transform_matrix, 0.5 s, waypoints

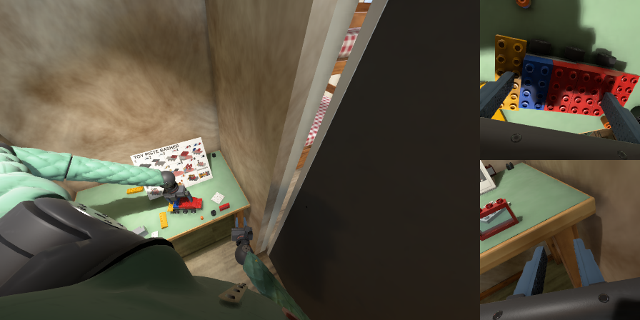R 504 210 -7, 82 47 -33, 48 -88 -5, 35. L 431 563 67, 5 -10 -99, 46 -88 11, 110. Base. Head 25 45. Camera 130 41 911, 64 30 -71, 42 -91 0
right matrix: 0.313 0.477 0.821 0.504 0.114 -0.877 0.466 0.210 0.943 -0.052 -0.329 -0.007; gripper: 0.035
left matrix: 0.885 0.462 0.049 0.431 0.465 -0.880 -0.100 0.563 -0.003 0.111 -0.994 0.067; gripper: 0.110
base: 0.000 0.000 0.000
head: 0.437 0.786

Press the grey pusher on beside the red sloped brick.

left matrix: 0.860 0.509 0.041 0.407 0.511 -0.855 -0.087 0.574 -0.009 0.096 -0.995 0.113
head: 0.434 0.785
